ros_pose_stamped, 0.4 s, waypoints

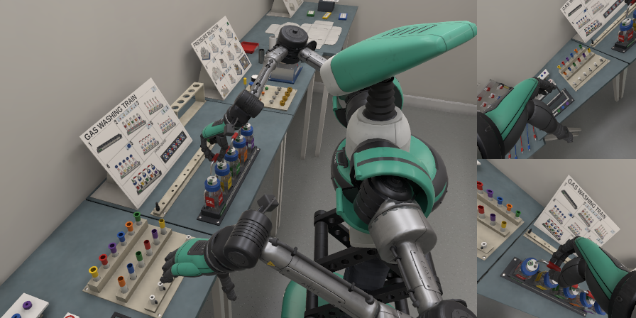R 477 -56 204, 0 0 -100, 98 -17 0, 10, tips 15 32 124, 23 57 125, 6 58 125, -10 42 57, -22 41 52. L 378 433 298, -1 0 -100, -94 34 1, 96, tips 15 12 123, 21 -106 124, 4 -106 125, -13 -107 122, -28 -104 102. Base. Camera 231 828 908, 15 -77 -62, -98 -18 -2
right_pose: {position: {x: 0.4771, y: -0.0560, z: 0.2038}, orientation: {x: 0.766, y: 0.643, z: 0.000, w: 0.001}}
right_gripper: {position: 0.0104}
right_thumb: {thumb_x: 0.0153, thumb_y: 0.0321, thumb_z: 0.1238}
right_index: {index_x: 0.0233, index_y: 0.0573, index_z: 0.1251}
right_middle: {middle_x: 0.0062, middle_y: 0.0576, middle_z: 0.1247}
right_ring: {ring_x: -0.0097, ring_y: 0.0416, ring_z: 0.0575}
right_little: {little_x: -0.0216, little_y: 0.0413, little_z: 0.0525}
left_pose: {position: {x: 0.3780, y: 0.4328, z: 0.2980}, orientation: {x: 0.575, y: -0.818, z: -0.001, w: 0.005}}
left_gripper: {position: 0.0960}
left_thumb: {thumb_x: 0.0151, thumb_y: 0.0120, thumb_z: 0.1231}
left_index: {index_x: 0.0211, index_y: -0.1057, index_z: 0.1242}
left_middle: {middle_x: 0.0040, middle_y: -0.1063, middle_z: 0.1253}
left_ring: {ring_x: -0.0125, ring_y: -0.1068, ring_z: 0.1216}
left_little: {little_x: -0.0281, little_y: -0.1044, little_z: 0.1022}
base: {forward: 0.0000, left: 0.0000, turn_left: 0.000}

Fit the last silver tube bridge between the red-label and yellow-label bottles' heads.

right_pose: {position: {x: 0.4767, y: -0.0568, z: 0.2016}, orientation: {x: 0.763, y: 0.647, z: -0.006, w: -0.005}}
right_gripper: {position: 0.0000}
right_thumb: {thumb_x: 0.0161, thumb_y: 0.0386, thumb_z: 0.1219}
right_index: {index_x: 0.0231, index_y: 0.0539, index_z: 0.1240}
right_middle: {middle_x: 0.0060, middle_y: 0.0550, middle_z: 0.1237}
right_ring: {ring_x: -0.0098, ring_y: 0.0411, ring_z: 0.0580}
right_little: {little_x: -0.0212, little_y: 0.0414, little_z: 0.0525}
left_pose: {position: {x: 0.3778, y: 0.4327, z: 0.2980}, orientation: {x: 0.575, y: -0.818, z: -0.001, w: 0.005}}
base: {forward: -0.0001, left: 0.0001, turn_left: 0.000}
